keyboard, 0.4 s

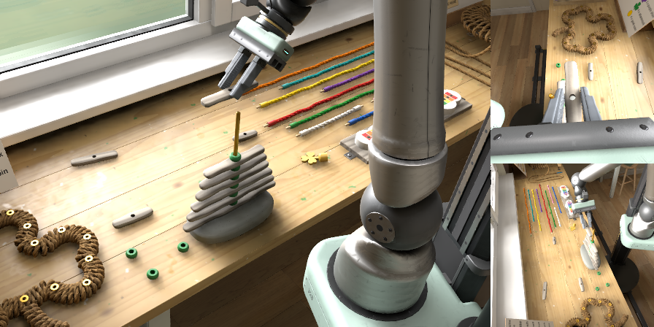R 11 554 859, -52 73 -43, -64 0 77, 24. Base. Camera 1617, 4 65 76, 100 -7 0

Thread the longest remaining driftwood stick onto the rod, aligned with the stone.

> d14 f4 s31 x24
